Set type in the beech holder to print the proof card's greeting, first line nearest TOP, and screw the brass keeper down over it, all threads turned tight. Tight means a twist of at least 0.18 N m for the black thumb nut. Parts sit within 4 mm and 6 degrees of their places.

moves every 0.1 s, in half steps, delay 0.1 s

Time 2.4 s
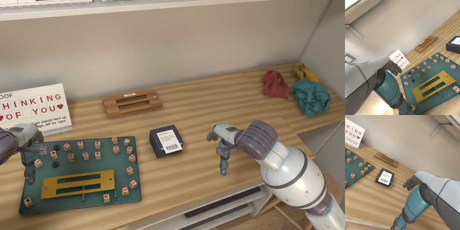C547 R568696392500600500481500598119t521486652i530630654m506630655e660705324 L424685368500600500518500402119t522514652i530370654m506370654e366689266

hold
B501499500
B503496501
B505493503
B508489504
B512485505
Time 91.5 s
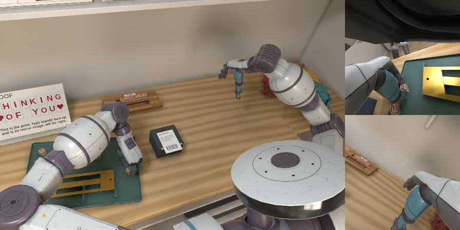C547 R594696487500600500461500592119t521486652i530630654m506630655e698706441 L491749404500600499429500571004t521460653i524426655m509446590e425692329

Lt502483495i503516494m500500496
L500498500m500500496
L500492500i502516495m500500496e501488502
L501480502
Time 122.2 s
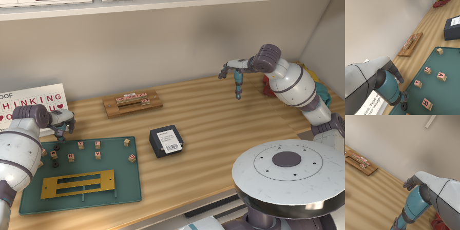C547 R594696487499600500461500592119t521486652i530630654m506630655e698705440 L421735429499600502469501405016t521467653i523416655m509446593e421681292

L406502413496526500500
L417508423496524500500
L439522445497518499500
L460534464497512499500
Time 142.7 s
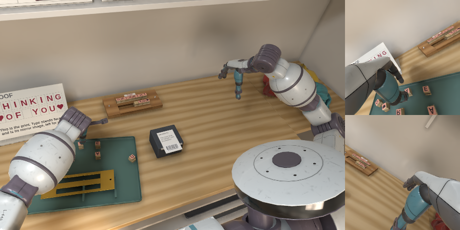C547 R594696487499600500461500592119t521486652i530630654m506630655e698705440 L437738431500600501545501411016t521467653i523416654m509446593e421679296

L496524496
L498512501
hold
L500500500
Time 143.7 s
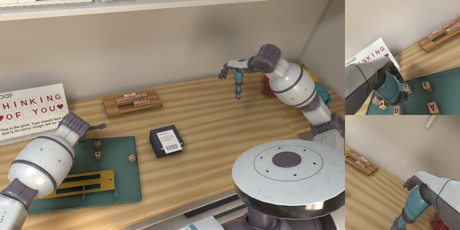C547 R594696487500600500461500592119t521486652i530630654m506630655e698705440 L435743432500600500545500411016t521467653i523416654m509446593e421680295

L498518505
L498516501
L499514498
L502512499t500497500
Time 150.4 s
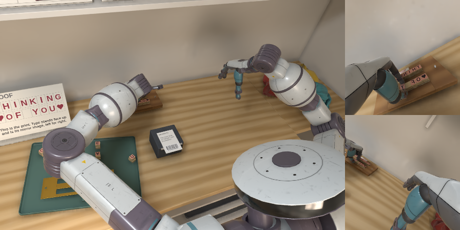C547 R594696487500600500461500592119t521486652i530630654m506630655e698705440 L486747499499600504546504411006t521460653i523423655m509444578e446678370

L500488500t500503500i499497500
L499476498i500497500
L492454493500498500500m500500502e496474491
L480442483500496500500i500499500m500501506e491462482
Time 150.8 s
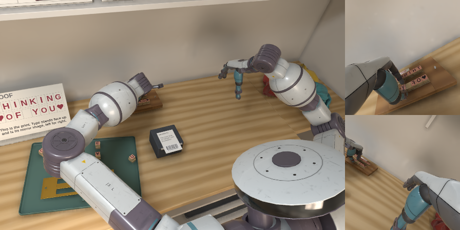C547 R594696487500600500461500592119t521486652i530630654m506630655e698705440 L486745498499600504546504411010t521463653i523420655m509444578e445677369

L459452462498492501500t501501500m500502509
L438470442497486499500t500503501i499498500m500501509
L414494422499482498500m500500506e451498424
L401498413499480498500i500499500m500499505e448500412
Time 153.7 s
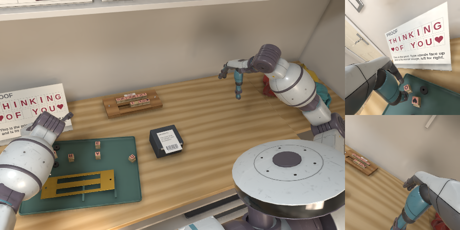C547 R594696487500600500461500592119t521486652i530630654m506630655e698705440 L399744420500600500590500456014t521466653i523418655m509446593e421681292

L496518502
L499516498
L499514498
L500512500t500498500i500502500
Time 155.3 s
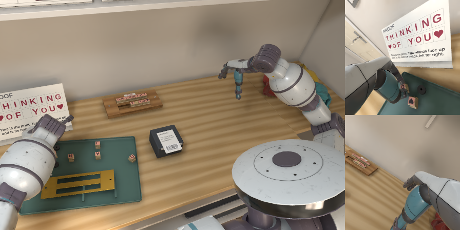C547 R594696487500600500461500592119t521486652i530630654m506630655e698705440 L399749421500600499590499457003t521459653i525425655m509446587e421682293

L500480500
L504456503m500500496e500482500
L511436508500502500500
L529436526503506501500m500499497
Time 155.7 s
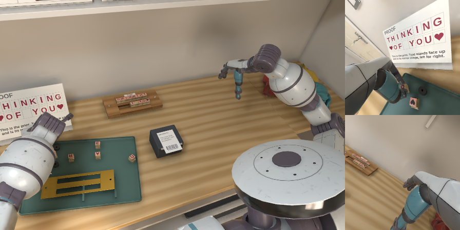C547 R594696487500600500461500592119t521486652i530630654m506630655e698705440 L399745421500600499590499457003t521459653i524425655m509446583e421681293

L548454543503512501500
L570478564503516501500
L586492580504520503500m500499499e502484568
L597502588504522503500e507484577
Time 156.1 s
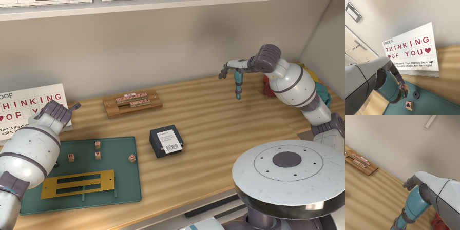C547 R594696487500600500461500592119t521486652i530630654m506630655e698705440 L408735429500600501587501450003t521459653i524425655m509445580e421678299

L601500591506522504500e510484582
L602500593506522504500e512490583
L600500593506524504500e516494586
L599500592505524502500e519496589
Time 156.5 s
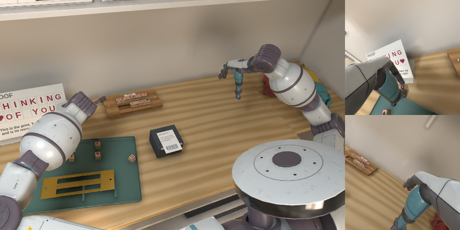C547 R594696487500600500461500592119t521486652i530630654m506630655e698705440 L428735448497600504578505437004t521459653i524425655m509444579e423675315

L599500592506522504500e523494587
L601500591506522504500e527492587
L602500593506524504500e532498591
L602500593506524504500e535500588
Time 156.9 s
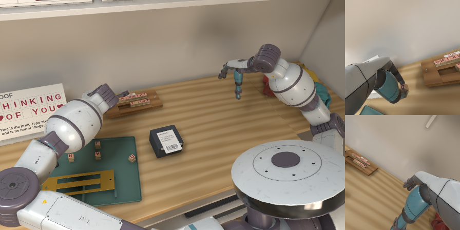C547 R594696487500600500461500592119t521486652i530630654m506630655e698705440 L449735467496600508566509426004t521459653i524425655m509444579e427673334

L600508589504522504500e540502590
L593498588507520505500e541498582
Re500502500 L587502577506520504500e542502575
L567508558504516503500e532506556
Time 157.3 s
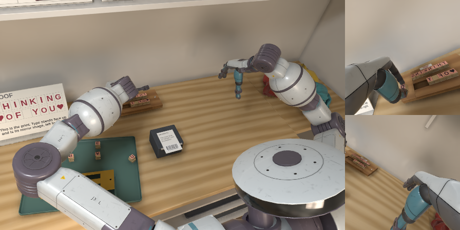C547 R594695487500600500461500592119t521486652i530630654m506630655e698705440 L469735487494599512553513416004t521459653i524425655m509444579e435673353

L544506543504510503500e523504538
L520522519503506501500e513510522
L507522510e504510507
L501510502e501504502
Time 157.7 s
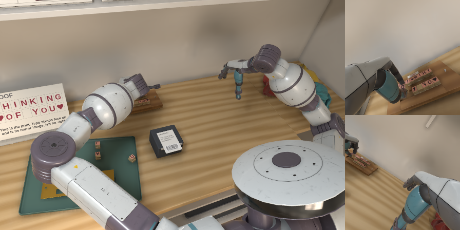C547 R594696487500600500461500592119t521486652i530630654m506630655e698705440 L480738496493599514546515412004t521459653i524425655m509444579e441674363

Le497510499
L498496501
hold
hold
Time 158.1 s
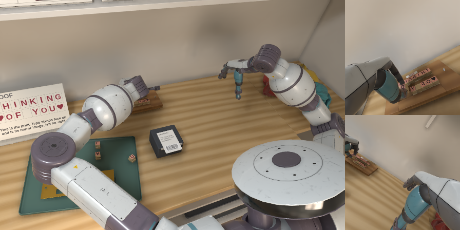C547 R594696487500600500461500592119t521486652i530630654m506630655e698705440 L480739496494599515545516412004t521459653i524425655m509444579e441675363

hold
hold
L500510500
L500518500501498502500
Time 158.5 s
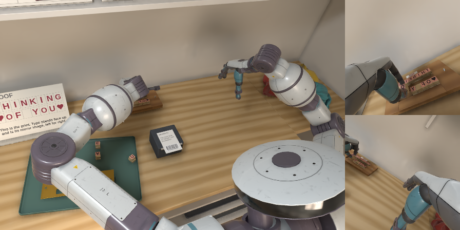C547 R594696487500600500461500592119t521486652i530630654m506630655e698705440 L480739496494599515545516412004t521459653i524425655m509444579e441675363

L501522502
L501520502
L500518500
L500514500
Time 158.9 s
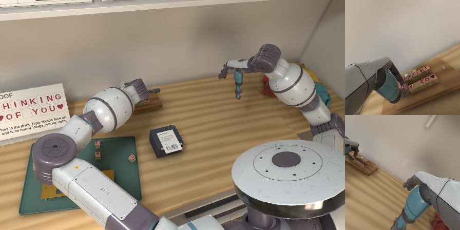C547 R594696487500600500461500592119t521486652i530630654m506630655e698705440 L480743497493599515546517413004t521459653i524425655m509444579e441677363

L501508497t504485496
L503502496
L502500495
L502500495
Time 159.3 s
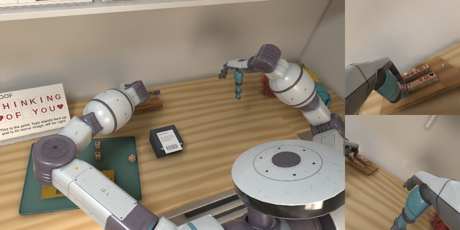C547 R594696487500600500461500592119t521486652i530630654m506630655e698705440 L480745496493599515546517413004t522459653i524425655m509444579e441678363

L501504497
L500508500497500499500
L498510505489500496500e512490514
L498508510483500493500
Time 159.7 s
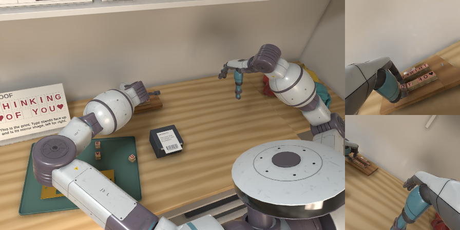C547 R594696487500600500461500592119t521486652i530630654m506630655e698705440 L480746496493599514546515413004t522459653i524425655m509444579e441679363

L501504511483500493500
L504506507488500495500
hold
L501500502497500499500
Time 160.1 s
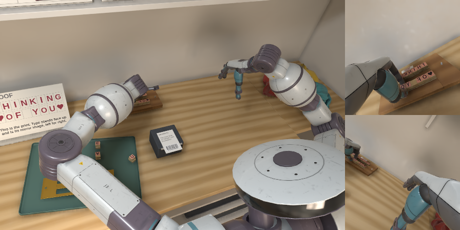C547 R594696487500600500461500592119t521486652i530630654m506630655e698705440 L481747497498600504546504412004t522459653i524425655m509444579e444677367

hold
hold
Lt502485495
hold
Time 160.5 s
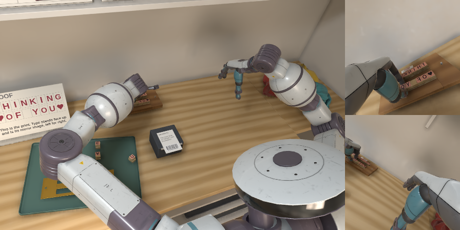C547 R594696487500600500461500592119t521486652i530630654m506630655e698705440 L481747497498600503546504411004t522459653i524425655m509444579e444677368

hold
L502500499t501492498i501508498
L501500497t501500500i500501500
Lt500501500i500499500
hold
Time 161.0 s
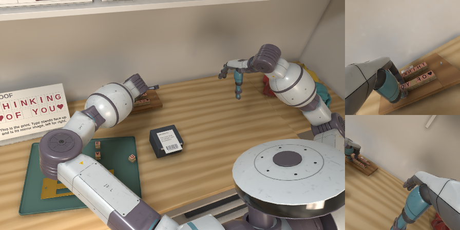C547 R594696487500600500461500592119t521486652i530630654m506630655e698705440 L481747497498600503546504411005t521459653i524424655m509444579e444677367

L502498499t500501500i500500499
L502496499i500499500
L500488500t501504500i500497500
L499478498t501504500i500496500
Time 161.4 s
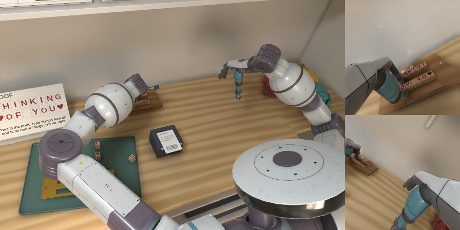C547 R594696487500600500461500592119t521486652i530630654m506630655e698705440 L481747497498600503546504411007t521461653i523423655m509444579e444677367

L503458492t500503500m500500502
L505444479500496500500i500499500m500501507e492470484
L508450454500492500500m500500507e483470470
L511470428499488498500t499502500i499499500m500500507e474478457
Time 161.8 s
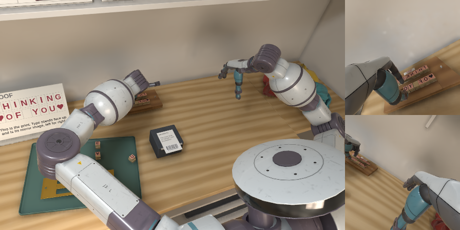C547 R594696487500600500461500592119t521486652i530630654m506630655e698705440 L482739495498600504547504412012t522464653i523419655m509445581e443673366

L514486402499484498500t500503500i499498500m499498504e469480446
L517496382497480499500m499500503e465486439
L520502369496478497500m500500503e467490438
L519502368496478497500m500500502e467496438
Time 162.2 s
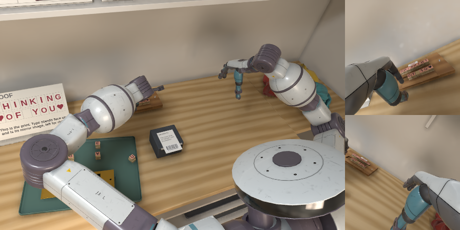C547 R594696487499600500461500592119t521486652i530630654m506630655e698705440 L484735476498600504556504418016t521467653i523417655m508444589e437669355

L519502368495478498500m500500502e473496440
L520504365495478498500m500500502e476498443
L521502367495478498500e481496447
L520504369495478498500m500501501e481500449
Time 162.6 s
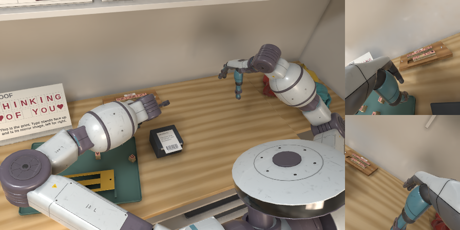C547 R594696487499600500461500592119t521486652i530630654m506630655e698705440 L489735449499600503569503427016t522467653i523417655m509445591e430669341

L519504381495480498500m500501501e485500456
L516510396495482498500e489502465
L512524425495486498500e496506482
L508538454494492501500
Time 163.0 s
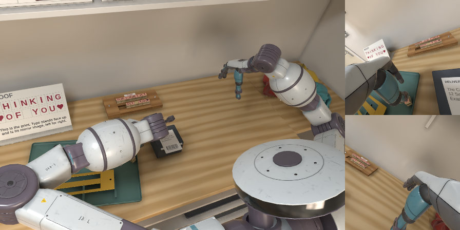C547 R594695487499600500461500592119t521486652i530630654m506630655e698705440 L493735424500600502578502438016t522467653i523417655m509446593e427669330

L504536480496496500500
L501526493
L499514498
hold
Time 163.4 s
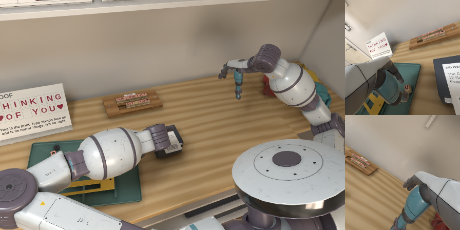C547 R594696487500600500461500592119t521486652i530630654m506630655e698705440 L494742418500600500581500441016t522467653i523417655m509446593e426672329

hold
hold
hold
L496506504
L492514511
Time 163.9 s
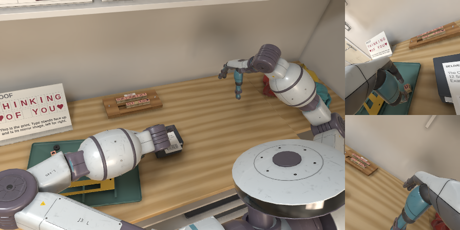C547 R594696487500600500461500592119t521486652i530630654m506630655e698705440 L494742418500600500581500441016t522467653i523417655m509446593e426672330

L492518511
L495518507
L497518504
L499516503
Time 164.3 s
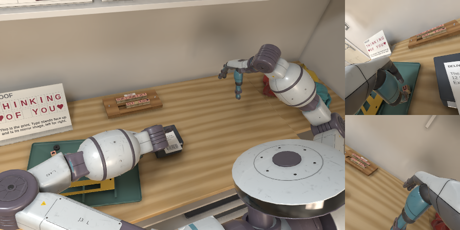C547 R594696487500600500461500592119t521486652i530630654m506630655e698705440 L492746419500600500581500441016t522467653i523417655m509446593e426674330

L500514500
L500512500t500499500i501503500
L500508500t500495500i501506500
L500504500t500492500i501506500e501494502
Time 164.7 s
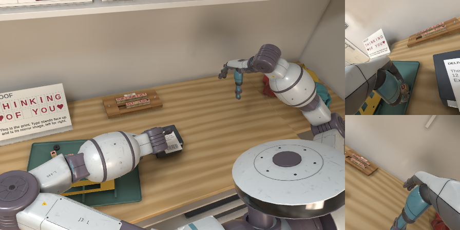C547 R594696487500600500461500592119t521486652i530630654m506630655e698705440 L492749419500600500581500441014t522467653i523418655m509446593e426676330

L500502500t500491500i501506500
L500500500498500501500t499497500i500505500
Lt500501500i500502499
Lt501496498i501507497m500500499
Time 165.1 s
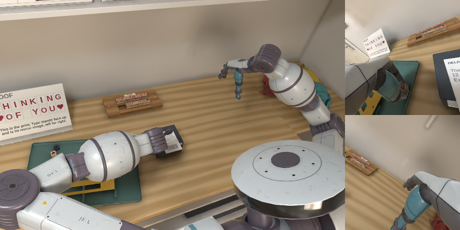C547 R594696487500600500461500592119t521486652i530630654m506630655e698706441 L492749420500600499581500441006t521461653i524424656m509446593e426675331

Lt502488496i502512496m500501496
Lt502483495i503515495
Li502514496m500500496
Lt501485496m500500496
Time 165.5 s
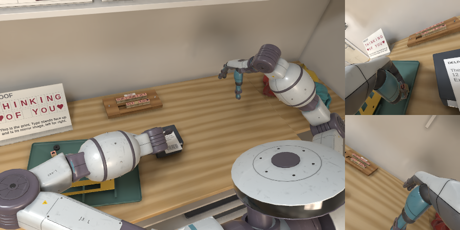C547 R594696487500600500461500592119t521486652i530630654m506630655e698706441 L492749419500600499581500441003t522459652i525426654m509446589e426675331

Li502515495m500500496
L502492499m500500496
L503482501
L500458504t502486496m500500496
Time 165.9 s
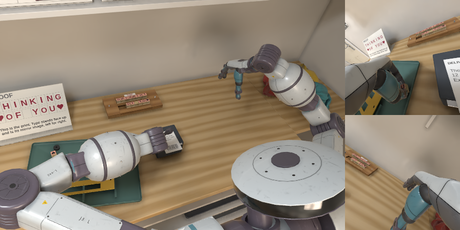C547 R594696487500600500461500592119t521486652i530630654m506630655e698706441 L492748419500600499581500441003t521459653i524425655m509446584e426675331

L499440512500502500500
L495438529503506501500m500500497e504472500
L490454552503510501500m500499498e507474510
L483476582505516502500e512486523
